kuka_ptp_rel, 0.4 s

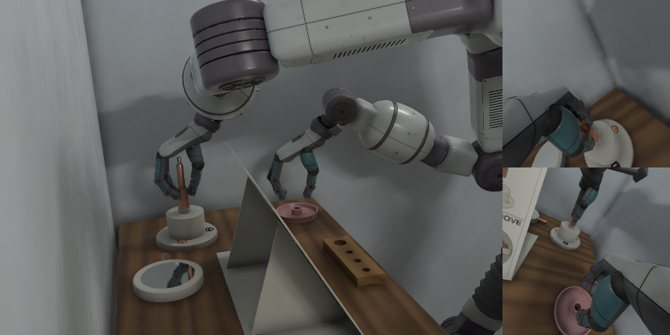R joints 3 16 1 136 8 -82 14, 472 -260 69, 1 0 -100, 100 -7 1, 44, tips 21 26 153, 34 90 155, 9 90 154. L joints 102 13 -106 92 45 -80 105, 731 -113 130, -1 0 -100, -97 -26 1, 19, tips 21 -38 154, 34 -78 155, 9 -76 155. Torso joints 510. Base. Camera 386 1074 551, 14 -95 -29, -99 -13 -6

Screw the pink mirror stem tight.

R: PTP_REL {A1 0.10, A2 -0.01, A3 -0.04, A4 0.07, A5 -0.05, A6 -0.11, A7 0.02}
R: GRIP(44.0)
L: PTP_REL {A1 1.04, A2 2.10, A3 -1.58, A4 1.79, A5 -1.31, A6 7.30, A7 -7.31}
L: GRIP(1.0)
L: SET_thumb({thumb_x 2.1, thumb_y -19.9, thumb_z -8.4})
L: SET_index({index_x -2.1, index_y 14.5, index_z -3.9})
L: SET_middle({middle_x -1.0, middle_y 8.4, middle_z -4.9})
